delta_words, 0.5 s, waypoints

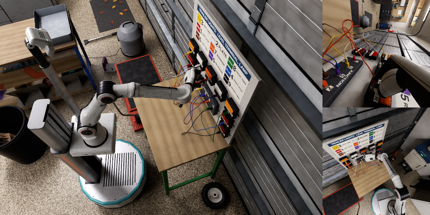R 205 1209 957, 80 48 36, -41 0 91, 0, tips 22 53 177, 22 82 179, 10 64 88, -14 61 79, -31 59 72. Base. Camera 1564, -5 85 53, 100 5 0

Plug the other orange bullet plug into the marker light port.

R right 4 away 1t501515495i502485495m500500500r500500500l501500501 B500500500
